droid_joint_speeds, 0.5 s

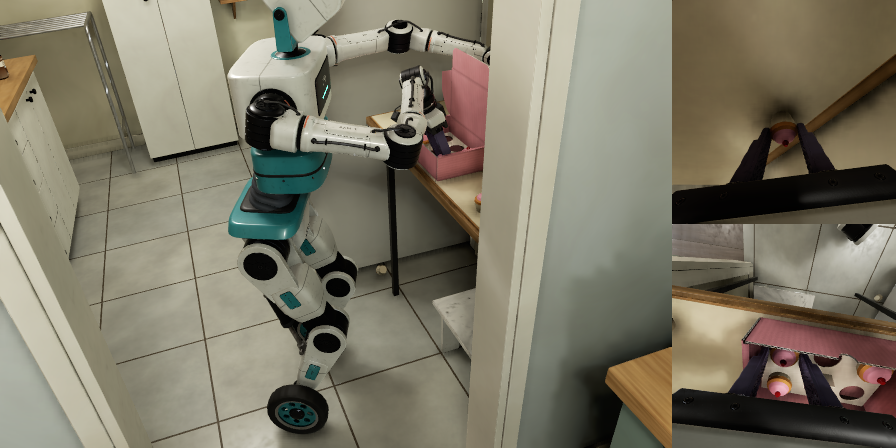R joints 77 2 -81 94 59 -95 62, 458 85 909, 32 8 -94, -42 91 -7, 52. L joints 91 34 -108 49 104 -42 -8, 756 306 902, 57 -15 -81, 35 93 7, 45. Torso joints 347. Base. Camera 414 -1381 1679, -16 81 -56, 99 14 -9

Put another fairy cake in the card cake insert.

[0.15, -0.02, 0.15, 0.00, 0.15, -0.15, -0.03, 0.57, 0.29, 0.20, -0.15, 0.38, -0.09, -0.08, 0.28, 0.67, -0.002, 0.000, 0.000, 0.000]
